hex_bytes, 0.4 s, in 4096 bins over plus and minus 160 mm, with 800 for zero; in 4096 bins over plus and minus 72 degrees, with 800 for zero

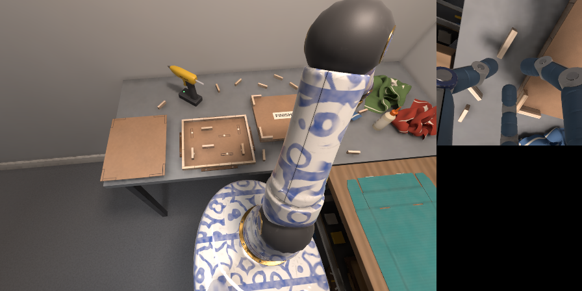R 354 629 388, -1 100 -1, 5 1 100, 28, tips 0 -22 147, 19 11 147, -19 11 146. Base. Head -6 60. Camera 703, 0 87 50, 100 0 0

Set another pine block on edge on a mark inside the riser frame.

8057F58487FF7FA80BCC6800800800800800800800800800800800800800800
